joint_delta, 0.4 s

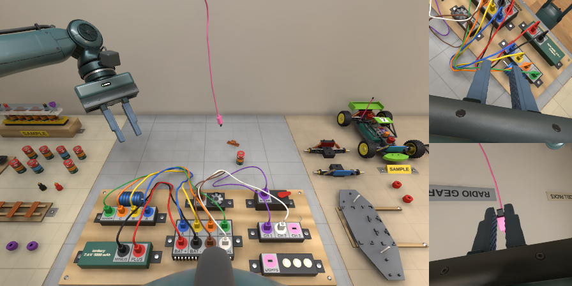R joints 135 15 -85 62 107 -76 20, 531 11 1388, 61 46 -65, -60 80 0, 12. L joints 101 38 -106 70 139 -99 69, 465 189 993, -51 -40 -76, -61 79 0, 26. Torso joints 361. Base. Head 0 43. Camera 112 0 1295, 73 0 -68, 0 -100 0

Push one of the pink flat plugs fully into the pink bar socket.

R500500500500500500500488
